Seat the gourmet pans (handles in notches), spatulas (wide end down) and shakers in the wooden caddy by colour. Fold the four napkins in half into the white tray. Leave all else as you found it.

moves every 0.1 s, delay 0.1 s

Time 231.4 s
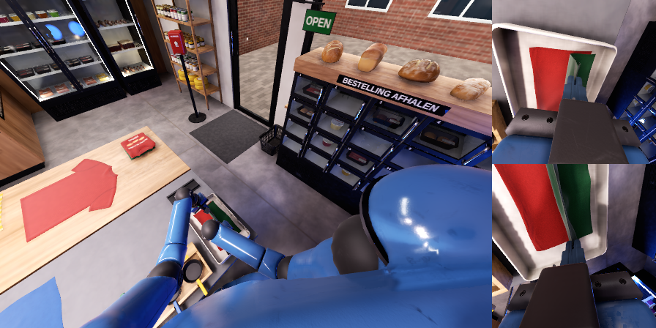C550 R478718317522595522569469566002e537654269 L443718353521595521568470567002e441646263

R492509492503500496500 L492509493504500496500
R492509492503500496500 L492509492504500497500
R492508493503500497500 L492508493504500497500
R493509492503500497500 L492509492503500497500
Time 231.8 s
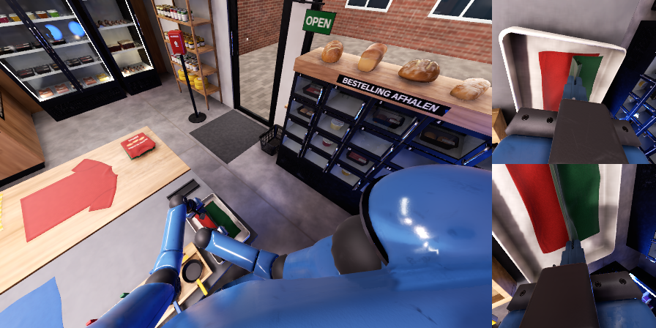C550 R475722313527593526567462564002e532653270 L440722349527593526567463565002e439648258

R493509492503500497500 L492509493503500497500
R492508492503500497500 L492509493503500497500
R492508493503500497500 L492508493503500497500
R493507493 L493507493502500498500
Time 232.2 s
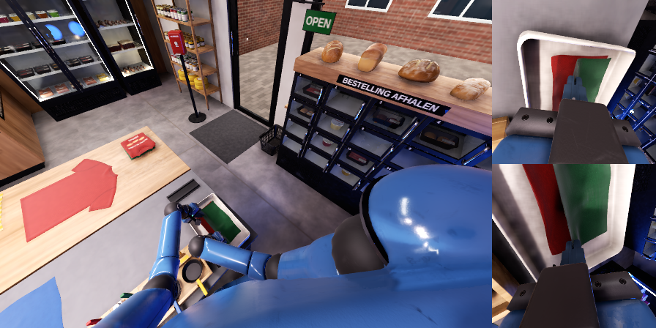C550 R471726310532590531565456562002e526652270 L436726346531590531565457563002e437649254

R494505493501500499500 L493506493501500499500
R495503495 L495503495
R497503496 L497502497
R498501498
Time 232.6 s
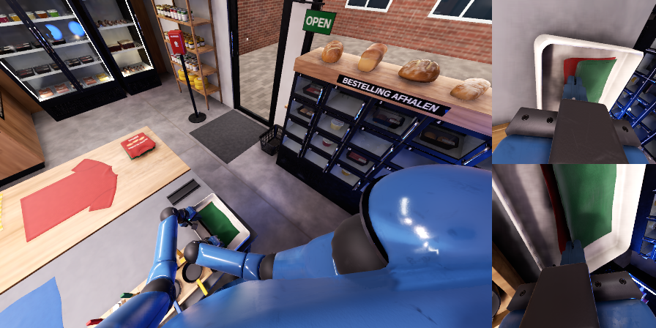C550 R468729307534588533564453561002e522651270 L433729343533589532564454562002e437650252

hold
hold
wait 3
L499499499
hold
